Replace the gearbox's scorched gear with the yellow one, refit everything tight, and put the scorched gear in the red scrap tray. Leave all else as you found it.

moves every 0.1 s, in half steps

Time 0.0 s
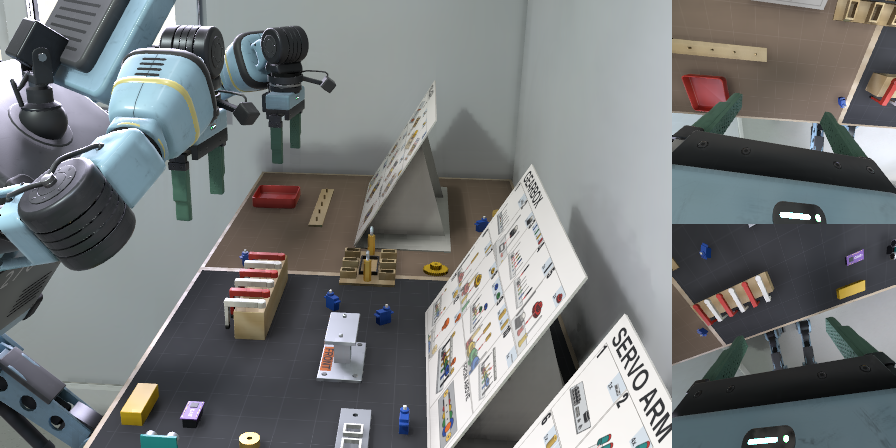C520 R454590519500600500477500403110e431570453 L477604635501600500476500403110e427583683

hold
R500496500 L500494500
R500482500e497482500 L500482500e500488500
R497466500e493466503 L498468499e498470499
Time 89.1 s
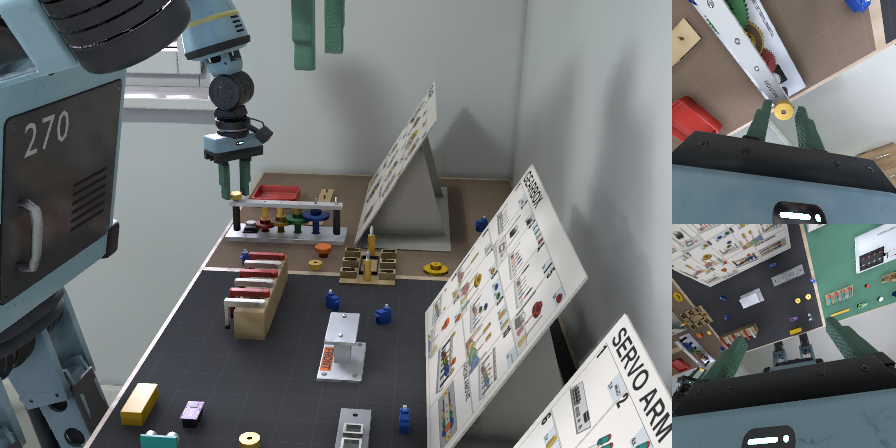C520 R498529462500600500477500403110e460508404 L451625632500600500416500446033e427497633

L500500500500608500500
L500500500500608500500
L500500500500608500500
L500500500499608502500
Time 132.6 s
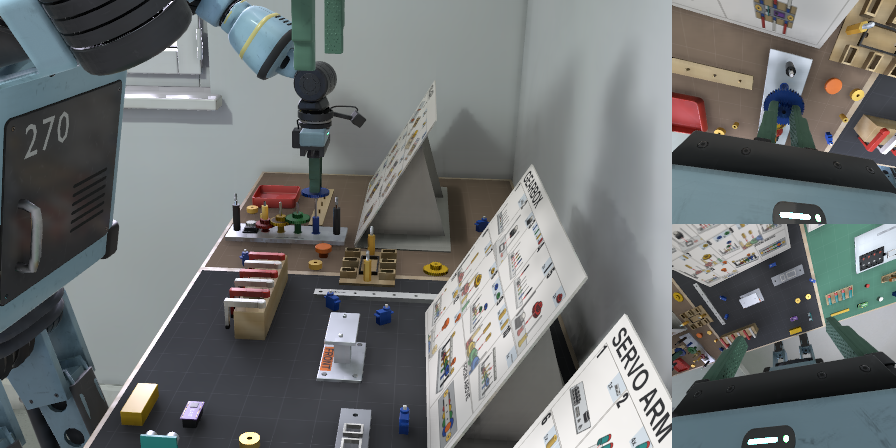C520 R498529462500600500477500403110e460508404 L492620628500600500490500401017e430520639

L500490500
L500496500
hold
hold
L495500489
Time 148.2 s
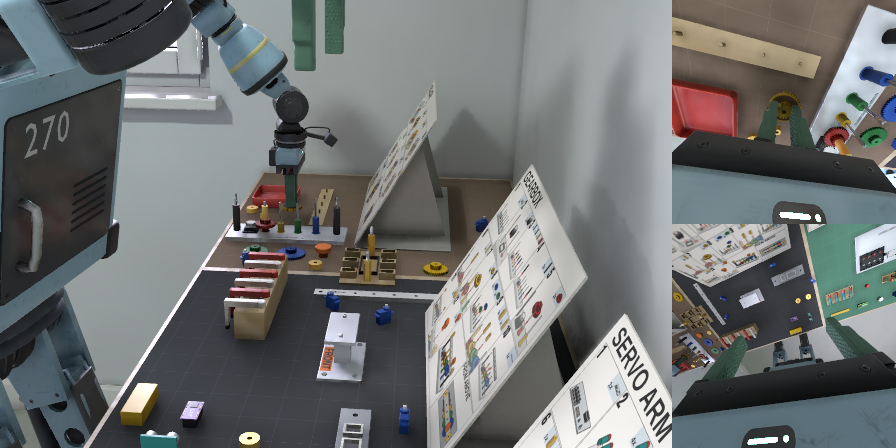C520 R498529462500600500477500403110e460508404 L478639655500600499490499401017e430524639

L500544500
L500528500
L498518499
hold
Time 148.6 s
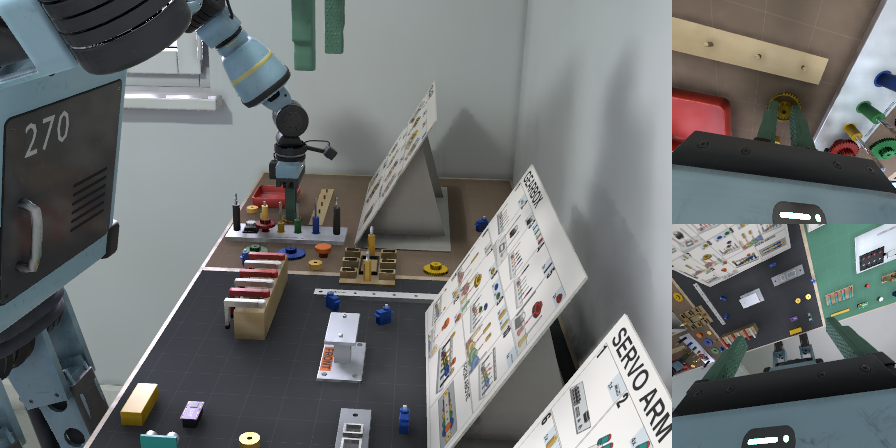C520 R498529462500600500477500403110e460508404 L478644655500600500490500401017e433528639

L500502500
hold
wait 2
L500500500500500500515
L500500500500500500514
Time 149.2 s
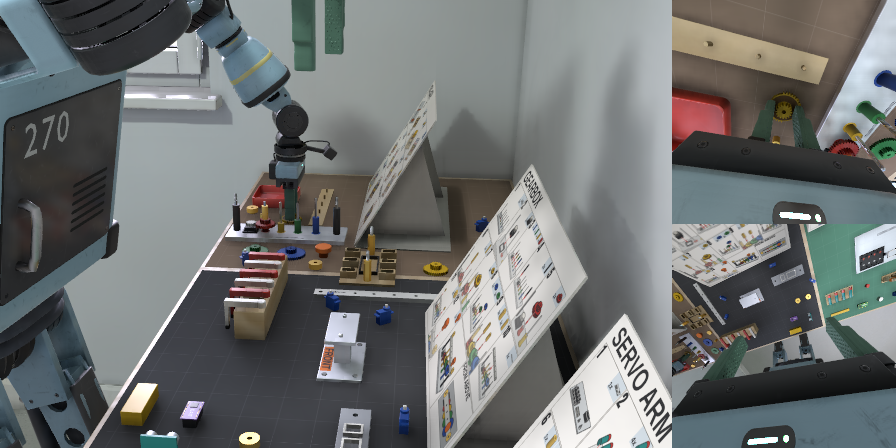C520 R498529462500600500477500403110e460508404 L478644655500600500490500401032e433528639

hold
hold
L500498500
L500488500
L500472500
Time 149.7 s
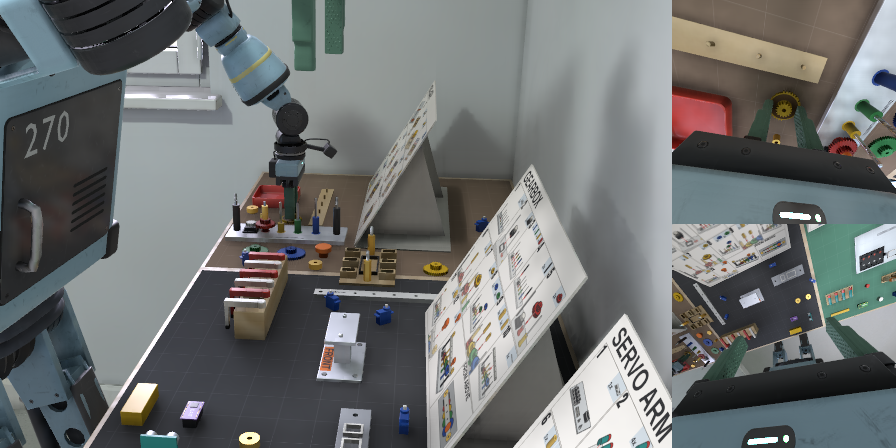C520 R498529462500600500477500403110e460508404 L478643655500600500490500401031e433528639

L500446500
L501424498
L502416494
L505422484499500502503e461460499
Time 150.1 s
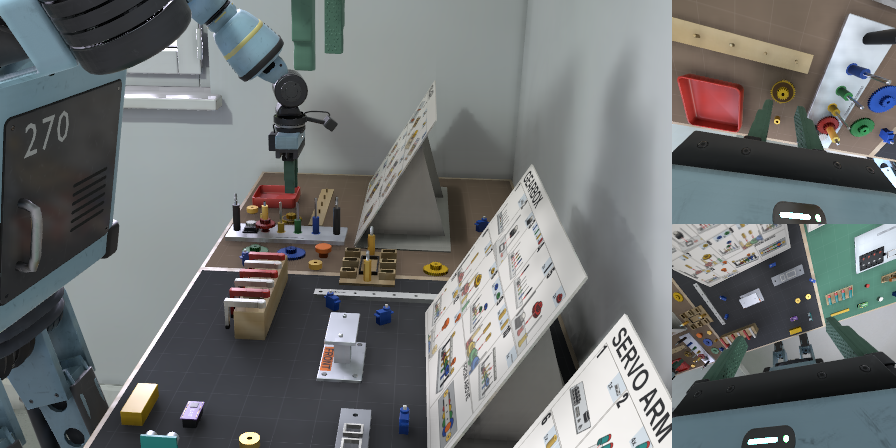C520 R498529462500600500477500403110e460508404 L478626654500600500490500401031e426518639

L514446461
L524472436
L529490415500500500500
L533498406
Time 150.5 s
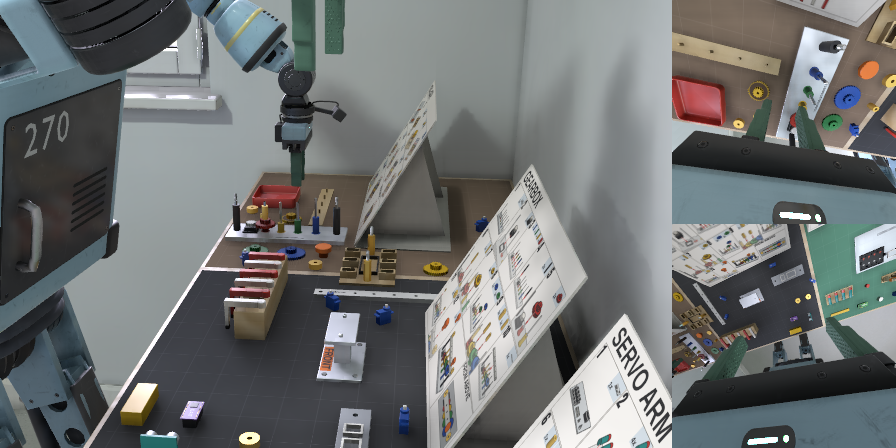C520 R498529462500600500477500403110e460508404 L483620639500600500490500401034e424515639

L534502401
L534502401
L534500401
L534500401
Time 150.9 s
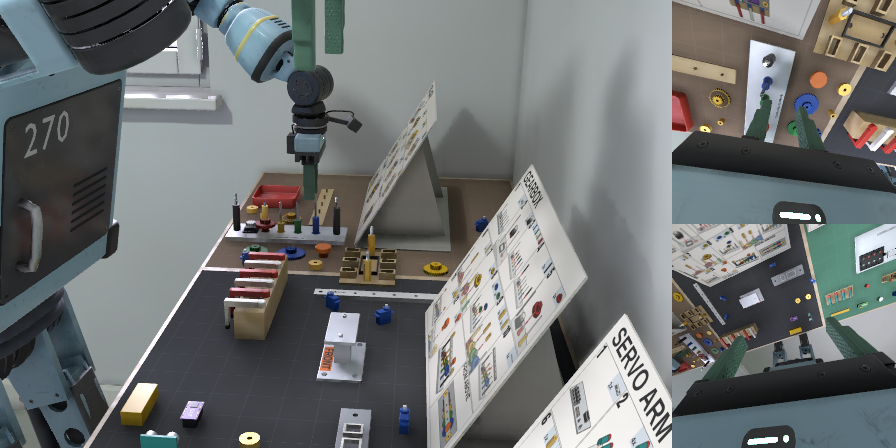C520 R498529462500600500477500403110e460508404 L491620617500600500490500401034e430520639

L536500403
L542502404
L553502413
L566500422
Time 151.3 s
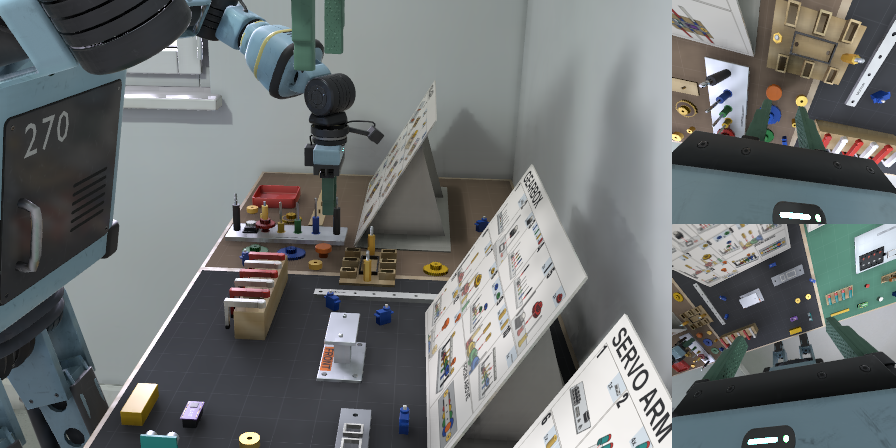C520 R498529462500600500477500403110e460508404 L501621597500600500490500401034e440532637

L582500441
L593500456
L600500474e572550455
L601500487
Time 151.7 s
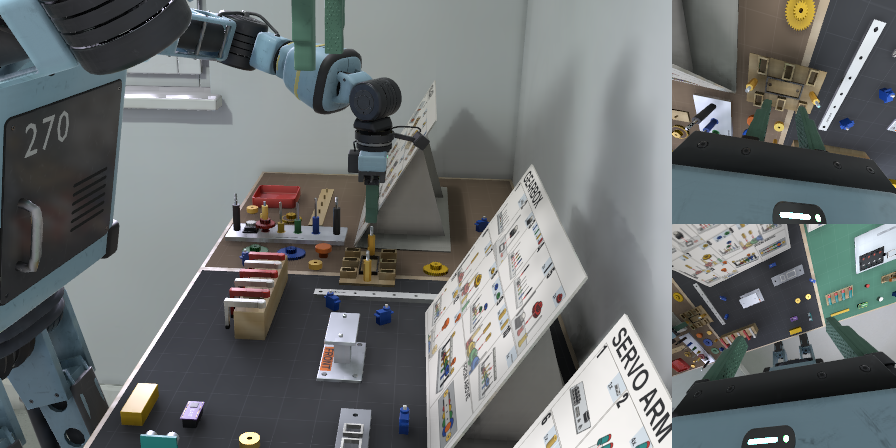C520 R498529462500600500477500403110e460508404 L522620589500600500490500401034e455546629

L603500493
L602506495
L595518495
L583536498
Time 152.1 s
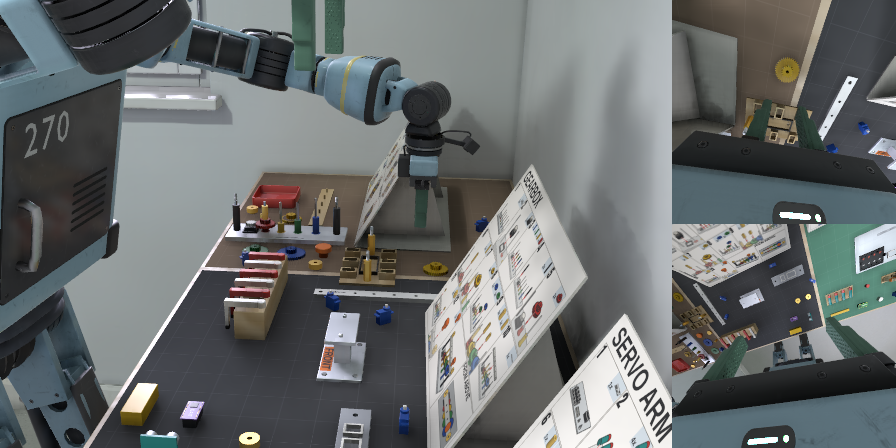C520 R498529462500600500477500403110e460508404 L543623587499600499490499401034e470554616

L557558499
L532570501
L513560502
L502540504
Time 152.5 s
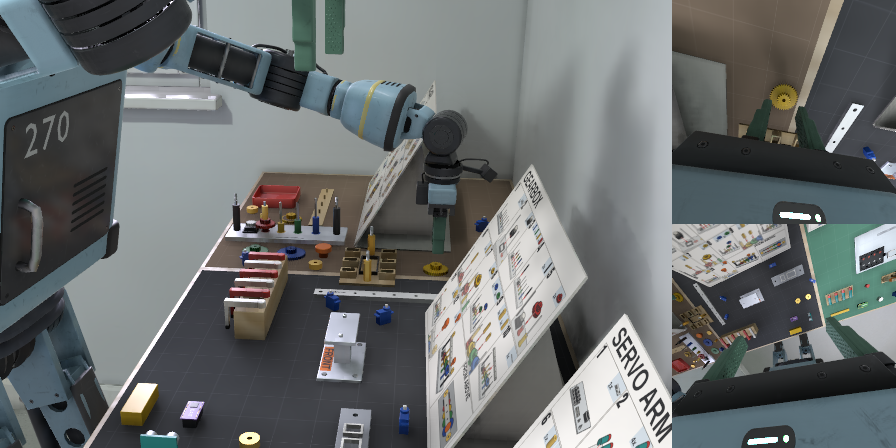C520 R498529462500600500477500403110e460508404 L549636587500600500490500401034e477560605

L500520503
hold
hold
L499500502
hold
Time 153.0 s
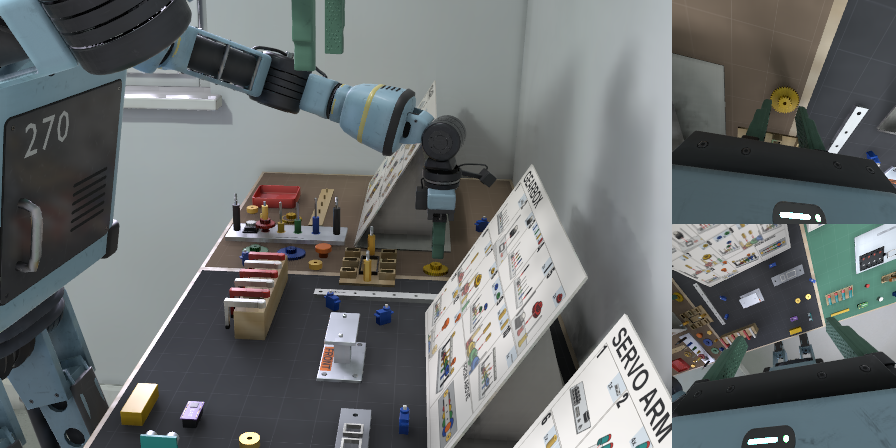C520 R498529462500600500477500403110e460508404 L549637587500600500490500401034e477561604

hold
hold
L498506499
L498514499
L497522500
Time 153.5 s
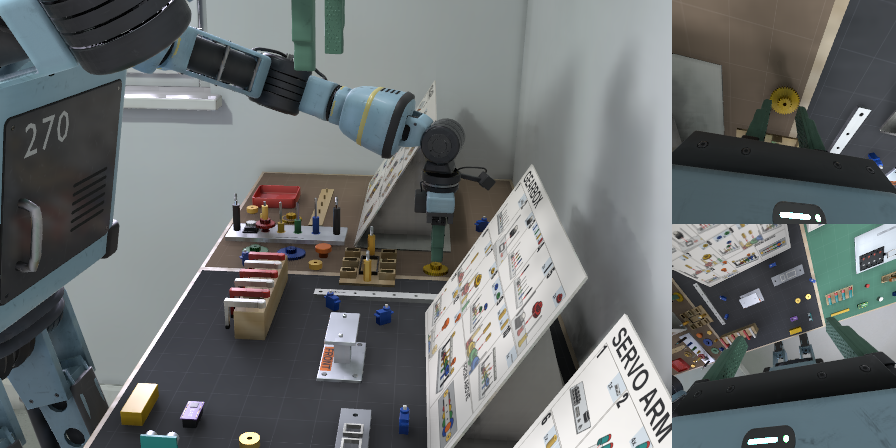C520 R498529462500600500477500403110e460508404 L549639587500600500490500401034e477562604

L499526502
L499524502
L500518500
hold
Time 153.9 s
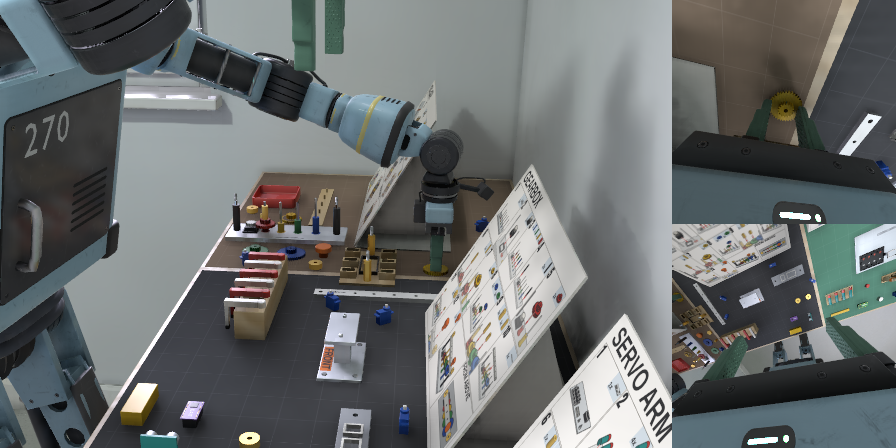C520 R498529462500600500477500403110e460508404 L549644587500600500490500401034e477564602

hold
L500500500
L500500500500500500474
hold
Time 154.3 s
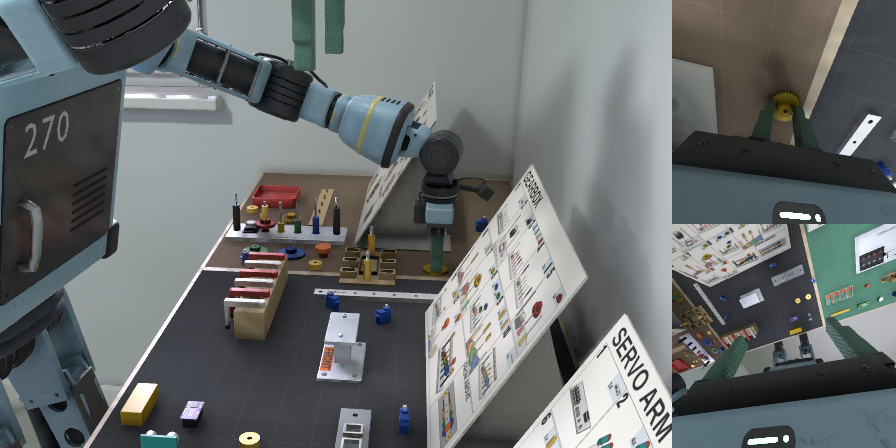C520 R498529462500600500477500403110e460508404 L549644587500600500490500401019e477564602

hold
hold
L500494500
L500482500e501486508
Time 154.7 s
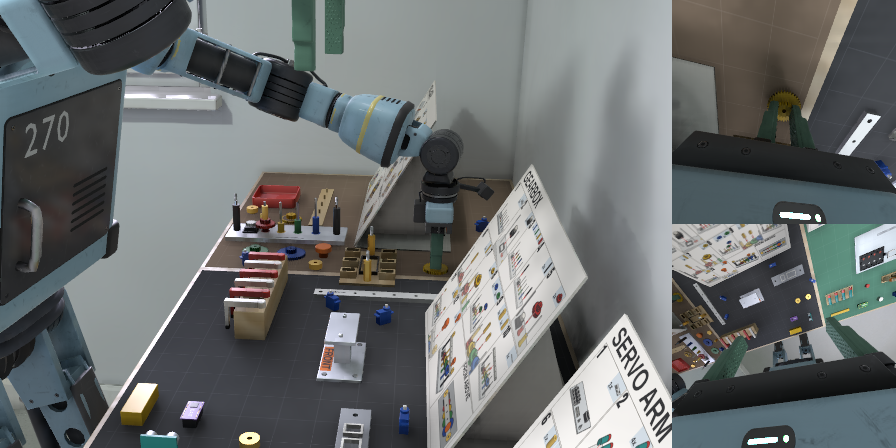C520 R498529462500600500477500403110e460508404 L549643587500600500490500401017e477564602

L500460500e500476517
L500436500e497470525
L492420501
L480414500
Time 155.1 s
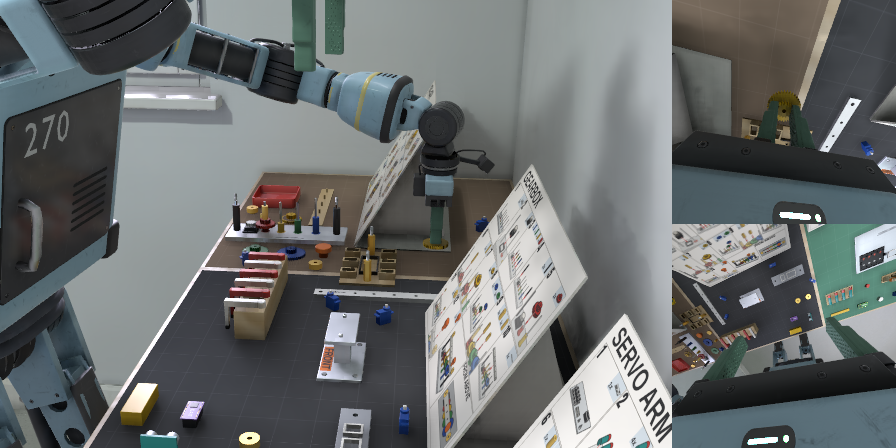C520 R498529462500600500477500403110e460508404 L548628587501600500490500401017e475558608

L458424504
L431450507
L411474507
L401490507
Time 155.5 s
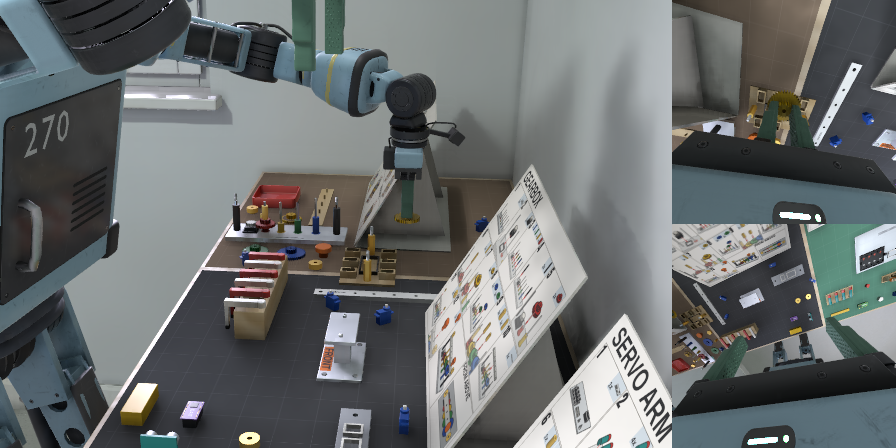C520 R498529462500600500477500403110e460508404 L532618589501600500490500401017e465551621

L398498508
L397502509
L399502516
L401502527
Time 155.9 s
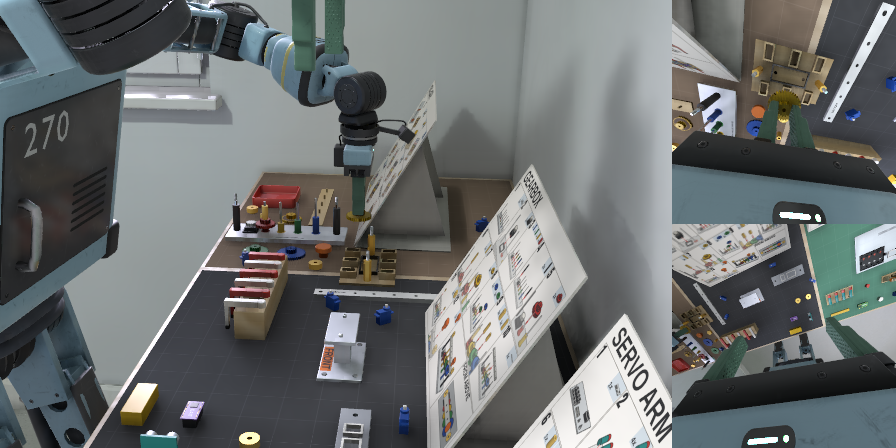C520 R498529462500600500477500403110e460508404 L510618592501600500490500401017e450542632

L406502541
L413500553
L422500564
L431500576e440438511
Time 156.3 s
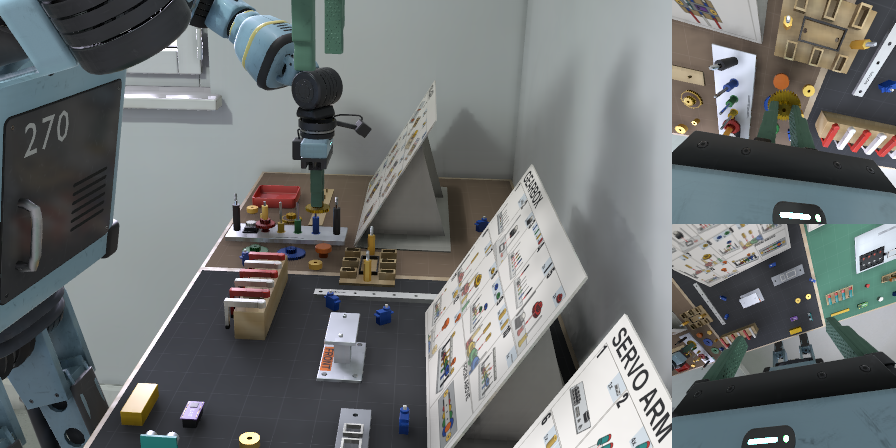C520 R498529462500600500477500403110e460508404 L491618604500600500490500401017e436526638

L439500582
L440500583
L443500582
L448500576
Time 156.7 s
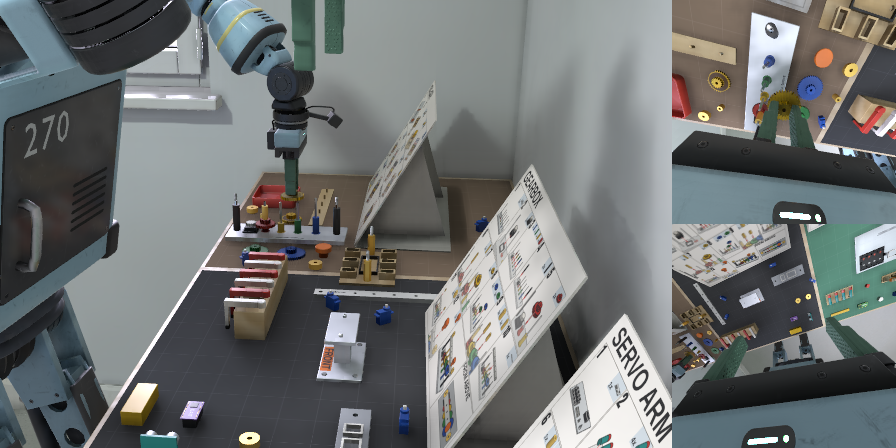C520 R498529462500600500477500403110e460508404 L479618622500600499490499401017e424514639

L459500560
L474500540
L486500522
L494500508502500501500
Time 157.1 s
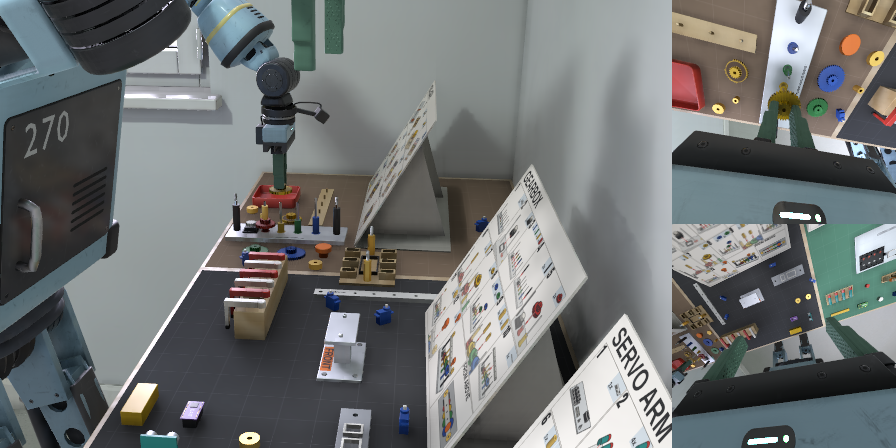C520 R498529462500600500477500403110e460508404 L474619630500600500490500401017e419509638

hold
hold
hold
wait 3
L502508501500498500500
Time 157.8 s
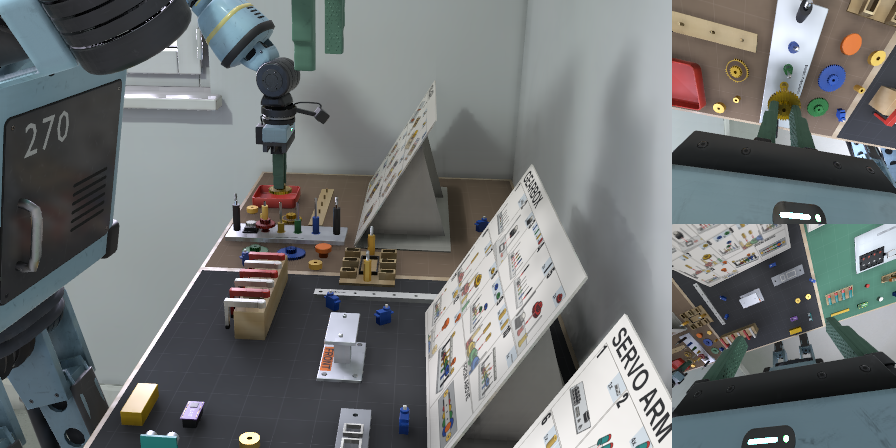C520 R498529462500600500477500403110e460508404 L474619630500600500490500401017e420509638

L502520501500494500500
L500526500500494500500
L501526498500496500500
L500522500
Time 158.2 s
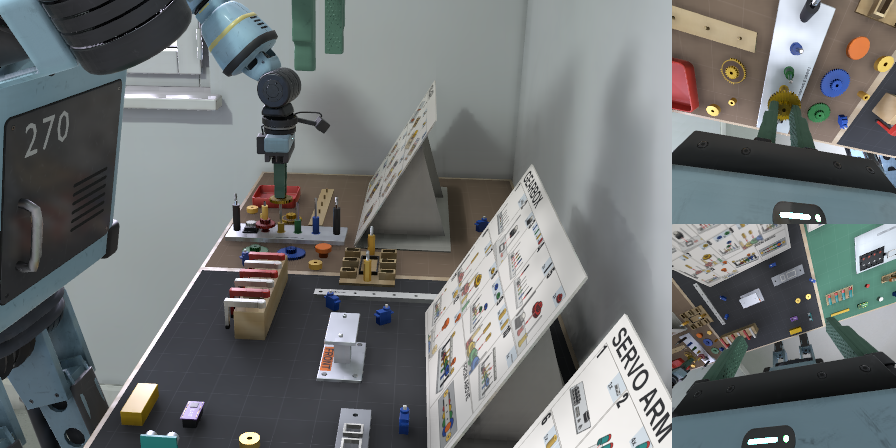C520 R498529462500600500477500403110e460508404 L474624630500600500493500400017e422512639

L500516500
hold
hold
hold
hold
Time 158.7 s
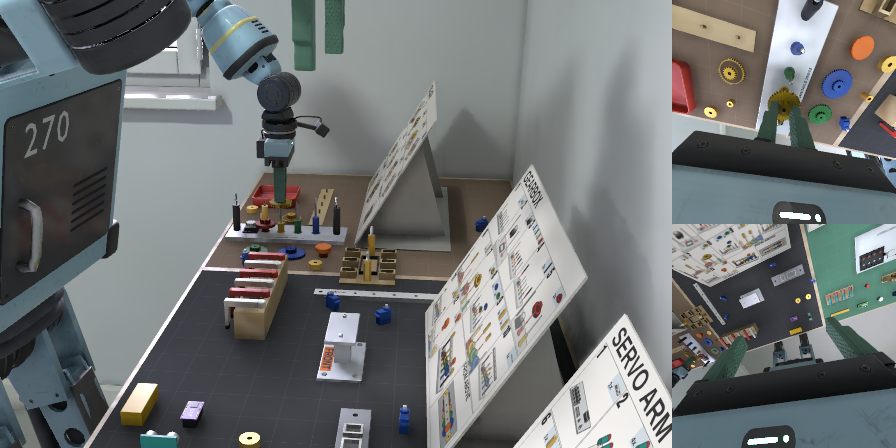C520 R498529462500600500477500403110e460508404 L474626630499600500493500400017e423513639

L500512500
L500526500
L502538501
L500544500
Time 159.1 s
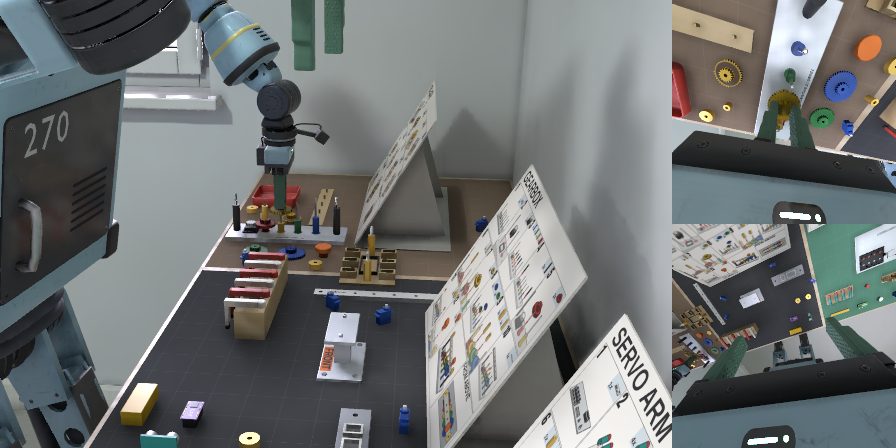C520 R498529462500600500477500403110e460508404 L474631630499600500493500400017e426516639

L501536498
L501522498
L502510501
hold
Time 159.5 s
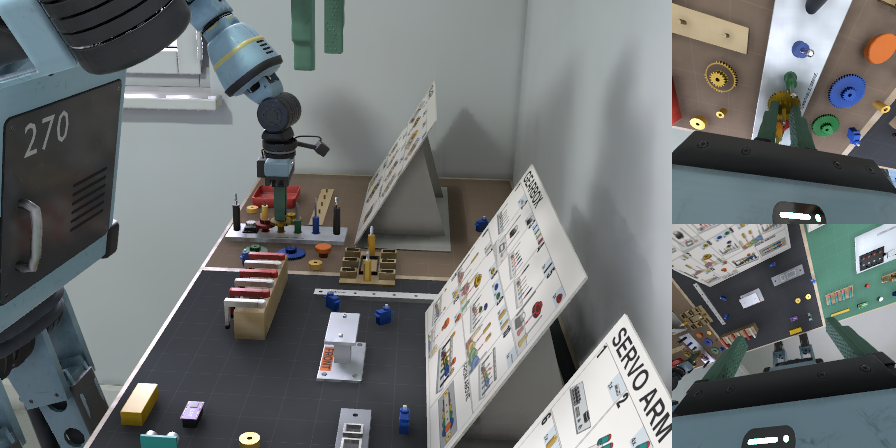C520 R498529462500600500477500403110e460508404 L474636630500600500494500400017e428519639

hold
hold
hold
L502502501500498500514
L502500501
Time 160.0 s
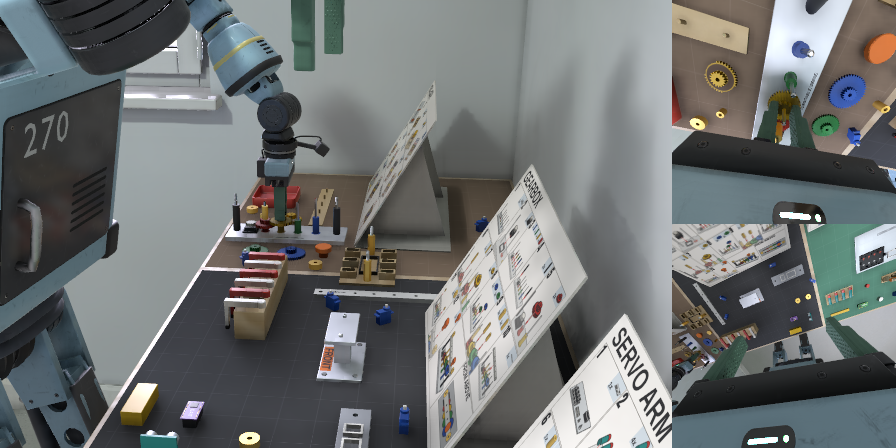C520 R498529462500600500477500403110e460508404 L474636630500600500494500400024e428519639

L500500500
hold
L498498499
L500488500
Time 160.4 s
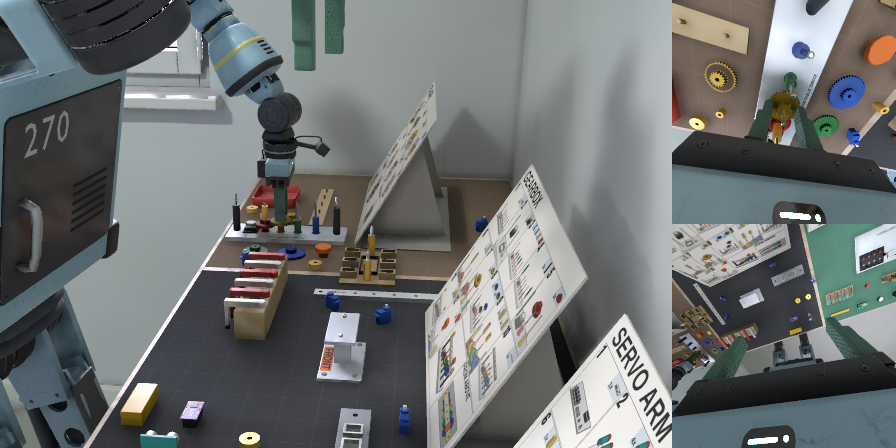C520 R498529462500600500477500403110e460508404 L474636630500600500494500400031e428519639

L500476500500502500500
L500456500
L500440497
L496442495500502500500e465468497
